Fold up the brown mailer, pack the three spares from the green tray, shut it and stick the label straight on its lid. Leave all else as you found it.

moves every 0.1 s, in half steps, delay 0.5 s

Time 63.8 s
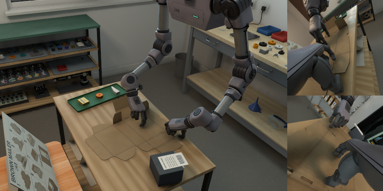C533 R500738551489599489560498420071t515503624i524589625m505589625r489540566l473537559e533662631 L548743527489599505589512457028t516483608i524423610m505457574r489460566l473463560e628657550

L485500519
Ri500499500 L489498516503500508500
Rt499505500 L492492513507500512500t501498500
L493486510509500516500t502497499
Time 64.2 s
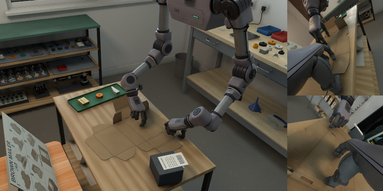C533 R500738551489599489560498420071t515503624i524589625m505589625r489540566l473537559e533662631 L547743528489599505589512457029t515484608i524423610m505457574r489460566l473463560e628657550

Ri500501501 L493480508509500518500t503496499
Rt501506501 L493472508505498514500t502495498
Rt502507501i500502501 L490468513t502494498
Rt502508501 L483466523500500497500t502494497
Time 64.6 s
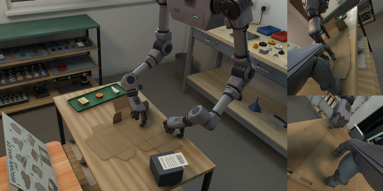C533 R500738550489599489560498420071t514502624i524588625m505589625r489540566l473537559e533662631 L545741530486599507589516456033t513488610i524423610m505457574r489460566l473463560e627657552

Rt502509501 L474466532498500491500t502494497
Rt503509501i500504500 L467476540496500488500t503494498
Rt503510501 L462494546493500485500
Rt504511501i501505499 L456508554
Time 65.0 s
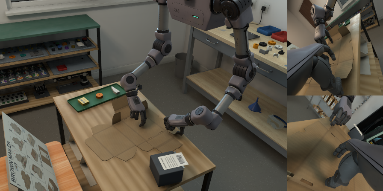C533 R499738550489599488560497420071t513501624i524587626m505589625r489540566l473537559e533662631 L545737531478597510587525458033t514488610i524423610m505457574r489460566l473463560e629657552

Rt504511501i501505499 L454510555499498496500
L465514547
L467526543t500500501
L474536535
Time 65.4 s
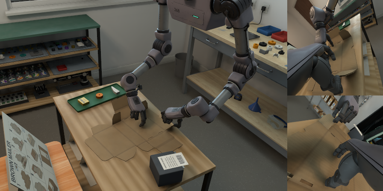C533 R499738550490599488560497420071t513502624i524587626m505589625r489540566l473537559e533662631 L540731537487599506589514456027t516482607i524423610m505457574r489460566l473463560e628656559

Rt504508501i500501501 L483538523t500501501
Ri500500501 L494526512
Lt499501501
Rt505507500 L510484490
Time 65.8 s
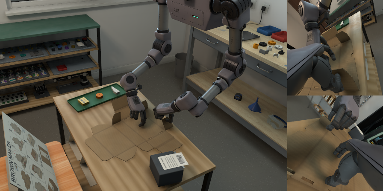C533 R499738551488599489560498420070t514505624i525591625m505589625r489540566l473537559e533662631 L530735548489599505589512457027t517481607i524423610m505457574r489460566l473463560e618657568

Rt503504500m500499500 L518460481500502500500t499502500
Rt502507500i500497500m500496500r500500498l500500499 L529460475500512500500
Rt501511500i500495500m500495499r500500497l500500497 L539474475500526500500
Rt501509500m500497499r500500497 L542488473499534498500
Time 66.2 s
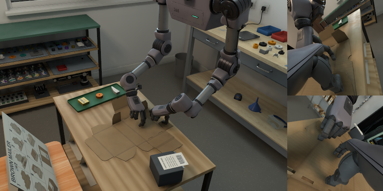C533 R499738551488599489561498420070t514505625i524590626m505589625r489540566l473537559e533662631 L528740551489599506589512457027t517482608i524423610m505457574r489460566l473463560e614658569

Rt501507500m500501500r500500497l500500497 L545496470498538497500
Rt502506500i500497500r500500497l500500498 L547502466496538495500
Rt502505501m500502501r500500497l500501498 L548508464495534494500
Rt502505501i500499500m500502500r500501499 L535508476495522494500
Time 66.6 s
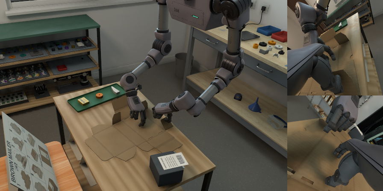C533 R499738551489599489561498420069t514504624i524590625m505586625r489540565l473537558e533662631 L533733547489599506585512449029t516484608i524423610m505457574r489460566l473463560e620658565

Rt502504501r500500501l500501501 L516504491
Rr500500502l500500502
Rt502504500
Rr500500502l500500502
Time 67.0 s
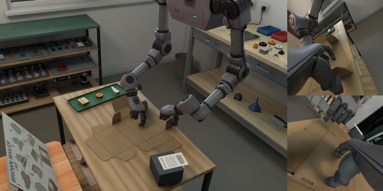C533 R499738551489599488560497420069t513503624i524589625m505586625r489540561l473537555e533662631 L541733541493600506570509430029t516484608i524423610m505457574r489460566l473463560e622658557

Rt502503500
Rt502503501
Rr500500501l500499501 L501500502
Ri500500501
Rm500501500
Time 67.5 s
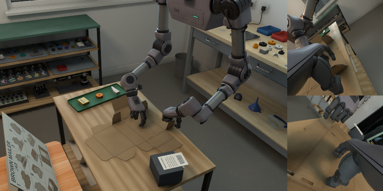C533 R499738551489599489560498420070t513503624i524589625m505588625r489541563l473538557e533662631 L544733539495600505566507425029t516484608i524423610m505457574r489460566l473463560e623658553

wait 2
R506522505r500500501 Lt500498500i500502499
R506524505 L501500502t500496500i500504499
R506526505 Lt500496500i500505500
R505528506 L501500502t500495500i500505500
R505530506 L501500502t500496500i500505500
Rr500500499 L501500502t500497500i500505500
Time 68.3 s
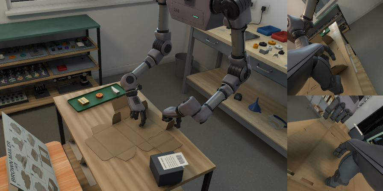C533 R499738551489599488560497420071t513502624i524588626m505589625r489541564l473537558e533662631 L544733539495600505566507425029t516484608i524423610m505457574r489460566l473463560e623658553

L501500502t500498500i500505500
L501500502t500498500i500504500
L501500502500498500500t500498500i500505500
L501500502t500497500i500505500
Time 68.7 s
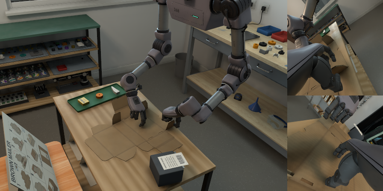C533 R499738550489599488560497420071t513502624i524588626m505589625r489541565l473537558e533662631 L544733539495600505566507425020t516478608i523430609m505457574r489460566l473463560e623658553

L502500503t500497500i500505500
Rr500500501 Lt500496500i500505500
L501500502t500496500i500505500
Lt500496500i500505500
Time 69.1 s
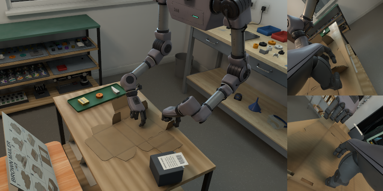C533 R499738550489599488560497420071t513502624i524588626m505589625r489541564l473537558e533662631 L544733540495600505566507425014t516475608i522436609m505457574r489460566l473463560e623659554

L501500502500498500500t500496500i500505500
L501500502t500496500i500505500
Lt500496500i500505500
L498498501t500496500
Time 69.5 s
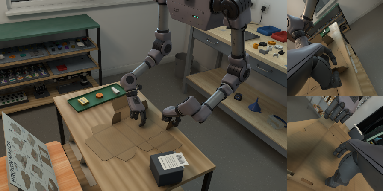C533 R499738550489599488560497420071t513502624i524588625m505589625r489541565l473537558e533662631 L544733540495600505566507426007t516471608i522442609m505457574r489460566l473463560e623658554

L496496498t500498499i500501499
L491492494t501491495i500507494m500500498r500500498l500500498
L486490488t502483490i499514489m500500497r500500497
L482488483t503478487i499517486m500500497r500500497l500500497
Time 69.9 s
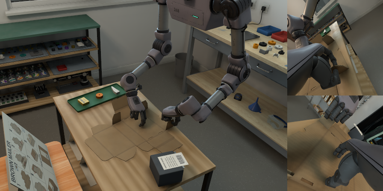C533 R499738550489599488560497420071t513502624i524588625m505589625r489541565l473537558e533662631 L543733540495600505567507426000t516467609i521449609m505457574r489460566l473463560e623658555

L477490477m500500497r500500497
L473492475500500500500t503477486i498519486m500500497r500500497l500500498
L472496476t503476485m500500497r500500497l500500498
L472500476m500500497r500500497l500500498
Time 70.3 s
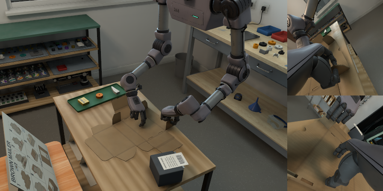C533 R499738550489599488560497420071t513502624i524588625m505589625r489541565l473537558e533662631 L542732540495600505567507426000t516465608i521451608m505456573r489460564l473462558e621659554

L472508473i499519485m500500497r500499497l500500498
L472514473
L476518478m500500497r500499498l500499498
L480522480
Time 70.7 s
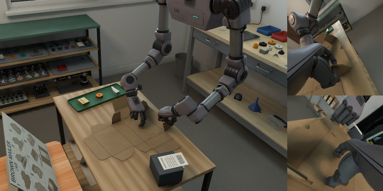C533 R499738550488599488559497420071t515503624i524589626m505589625r489541565l473537558e533662630 L537730535496600505568507427000t516464609i521451608m505456569r489460560l473462556e617660550

L484524482m500499498r500499499l500499498
L489524486
L494522489
L497520492m500500499r500499499l500499499
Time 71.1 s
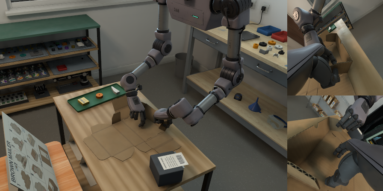C533 R499738550488599488559498419071t515503624i524589626m505589625r489541565l473537558e533662630 L531732531495600505568507427000t516464609i521451608m505456565r488459557l473462553e611661546

hold
hold
hold
L504500502500500500500
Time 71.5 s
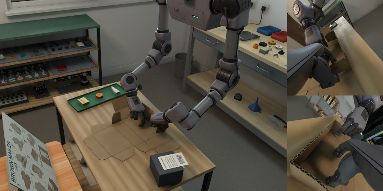C533 R499738550488599489559498420071t515503624i524590625m505589625r489541565l473537558e533662630 L528735528495600505568507427000t515464609i521451608m505455563r488458556l473461551e607662544

hold
hold
hold
L503500500500500500500
hold
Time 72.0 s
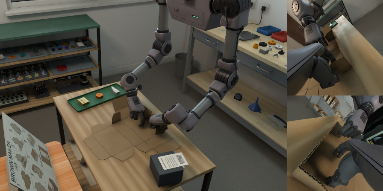C533 R499738550488599489559498420071t515503624i524590625m505589625r489541565l473537558e533662630 L527736527495600505568507427000t515464609i521451608m505455563r488457555l472460551e606662543

hold
hold
hold
Lt502487493i499511493
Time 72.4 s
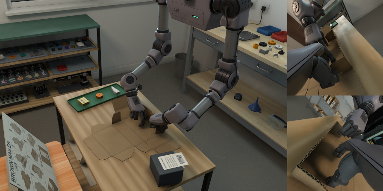C533 R499738550488599488559498420071t515503624i524589626m505589625r489541565l473537558e533662630 L527736528496600505568507427000t515463609i521451608m505455563r488457555l472460551e606662543

Lt500501500i500501500
Li500499500
Lt500501500
Lt500501500i500499500
Li500499500
Lt500505500i501495500m500500501r500500501
Lt500509500i501489500m500500505r500502505l500501504
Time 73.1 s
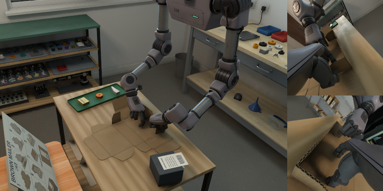C533 R499738550488599488559498420071t515503624i524589626m505589625r489541565l473537558e533662630 L527735528495600505568507427000t515465609i521451609m505455563r488457555l472460551e606662543

Lt500510500i501487501m500501506r500501505l501502506
Lt500509501i501487501m500502508r500501505l500502507
Lt500508500i501489501m500501507r500501505
Lt500509501i501489500m500500505r500501505l500500503
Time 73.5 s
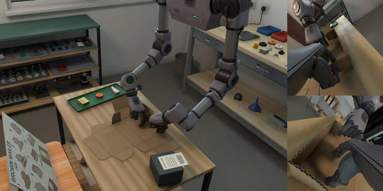C533 R499738550488599488559498420071t515503624i524589626m505589625r489541565l473537558e533662630 L527735527495600505568507427000t515467609i521448609m505455562r488457556l472460551e606662543

Lt501508501i501491500
Lt501504500r500501502
Lt500500498m500500501
hold
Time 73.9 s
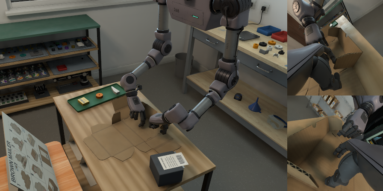C533 R499738550488599488559498420071t515503624i524589626m505589625r489541565l473537558e533662630 L527736527495600505568507427019t515479609i523432610m505457571r489459562l473463558e606662543

hold
hold
L495502494
L480502477500502500500
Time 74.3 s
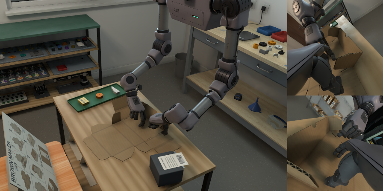C533 R499738550488599488559498420071t515503624i524589626m505589625r489541565l473537558e533662630 L527736527495600505568507427030t515485608i524423610m505457574r489460566l473462559e606662543

L477500463500500500500
L486496455501496502500
L503494455502490503500
L516492455502488503500
L527494457502486503500
L530494457502486503500
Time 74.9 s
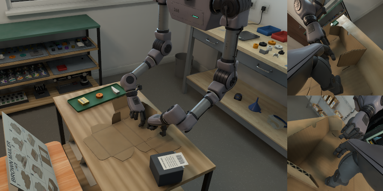C533 R499738550488599489559498420071t515503624i524589626m505589625r489541565l473537558e533662631 L523736523495600505568507427030t515484608i524423610m505457574r489460566l473462559e602662539

L534498459502484503500
L534500459502484503500
L535502463501482502500
L535504466500482500500
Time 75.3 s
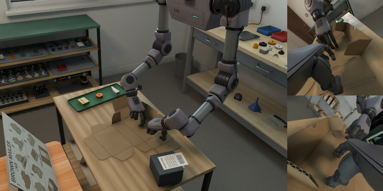C533 R499738550488599488559498420071t515503624i524589626m505589625r489541565l473537558e533662630 L525734513492599507573510433030t515484608i524423610m505457574r489460566l473462559e605661533

L537510469500482500500
L536516468500482500500
L529526475500486500500
L518540487500492500500
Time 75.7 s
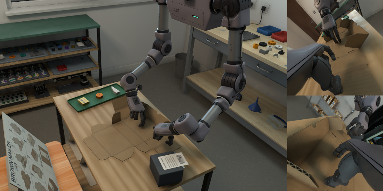C533 R499738550489599488559498420071t515503624i524589626m505589625r489541565l473537558e533662630 L531733504489599507581513442030t515484608i524423610m505457574r489460566l473462559e611660528

L510542497500496500500
L506532501
L504520502
hold
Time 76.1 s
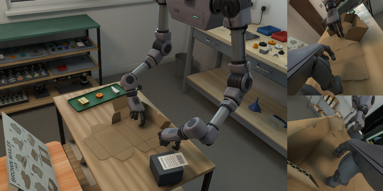C533 R499738550489599488559497420071t515502624i524589626m505589625r489541565l473537558e533662630 L538737497489599506587513453030t515484608i524423610m505457574r489460566l473462559e616658526

R508532511
Lt499500501
hold
L500508510
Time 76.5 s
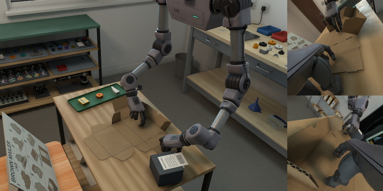C533 R499738550489599488559497420071t515502624i524589626m505589625r489541565l473537558e533662631 L539743496488599506588513455029t516484608i524423610m505457574r489460566l473462559e613659526

L493506518500498500500
L489504526t498500501
L489502526t499500501
L495500516
L495496514t502499501
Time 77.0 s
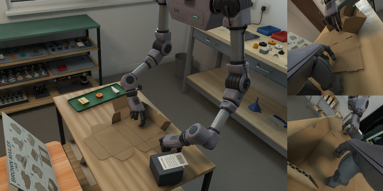C533 R499738550489599488559497420071t515502624i524588626m505589625r489541565l473537558e533662630 L539743496489599506588512454029t516484608i524423610m505457574r489460566l473462559e613659526

Ri500501500 L497488512t502498500
Rr500500499 L497482512t503497499
L495476516t504496498
L490470520t504495498
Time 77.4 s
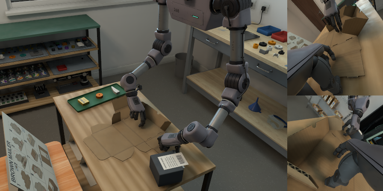C533 R499738550489599488559497420072t515502624i524588625m505589625r489541565l473537558e533662630 L537743499490599505589511455030t513485609i524423610m505457574r489460566l473462559e613659528

L485468527t505494497
L481468535
L476476541t506493497
L471492545504494502500t506493497
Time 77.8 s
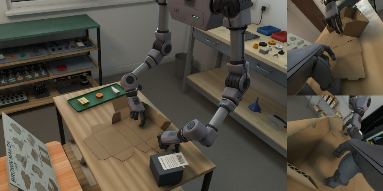C533 R499738550489599488559497420072t515501624i524588625m505589625r489541564l473537558e533662630 L536739499489599505589512455032t513487610i524423610m505457574r489460566l473462559e615659529

Rr500500501 L470500546504492502500
L469502549
L473488541501498502500
L480468533t501500500
